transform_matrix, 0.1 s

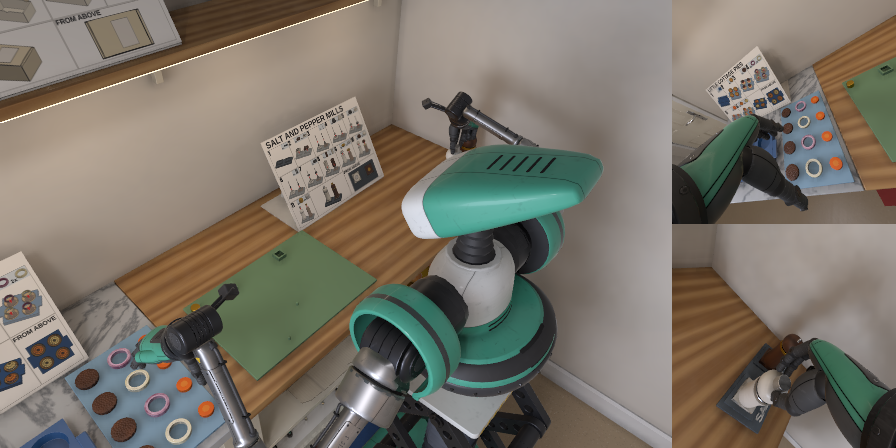R 435 -615 181, -1 0 -100, 23 -97 0, 29, tips 15 25 125, 24 68 126, 6 68 125, -10 41 66, -21 39 60. L 342 480 239, 0 0 -100, -96 -26 0, 96, tips 15 12 123, 21 -106 124, 4 -106 125, -13 -107 122, -28 -104 102. Base. Camera -231 654 1037, 52 -55 -65, -73 -69 0
right matrix: 0.973 0.231 -0.005 0.435 0.231 -0.973 0.003 -0.615 -0.005 -0.004 -1.000 0.181; gripper: 0.029; thumb: 0.015 0.025 0.125; index: 0.024 0.068 0.126; middle: 0.006 0.068 0.125; ring: -0.010 0.041 0.066; little: -0.021 0.039 0.060
left matrix: 0.265 -0.964 0.001 0.342 -0.964 -0.265 -0.003 0.480 0.003 0.000 -1.000 0.239; gripper: 0.096; thumb: 0.015 0.012 0.123; index: 0.021 -0.106 0.124; middle: 0.004 -0.106 0.125; ring: -0.013 -0.107 0.122; little: -0.028 -0.104 0.102
base: 0.000 0.000 0.000

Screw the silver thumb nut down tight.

right matrix: 0.973 0.231 -0.005 0.435 0.231 -0.973 0.002 -0.615 -0.005 -0.004 -1.000 0.189; gripper: 0.028; thumb: 0.016 0.025 0.124; index: 0.024 0.069 0.125
left matrix: 0.265 -0.964 0.001 0.342 -0.964 -0.265 -0.003 0.480 0.003 -0.001 -1.000 0.239
